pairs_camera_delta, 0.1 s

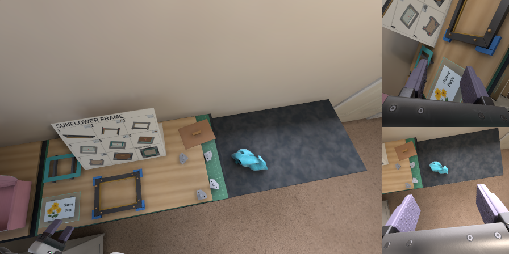R 416 105 237, -3 -19 98, 98 -20 -1, 94. L -521 406 711, 24 -66 72, 31 75 58, 56. Base. Head 10 68. Camera 933, 0 -37 -93

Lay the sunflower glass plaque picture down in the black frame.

R: position x=+0 y=+0 z=+0 | L: position x=-46 y=+18 z=+5 rotation rx=+8.4 ry=-16.0 rz=-4.1 | base forward=+0 left=+0 turn_left=+0.0 | head pan=-0.1 tilt=-0.1
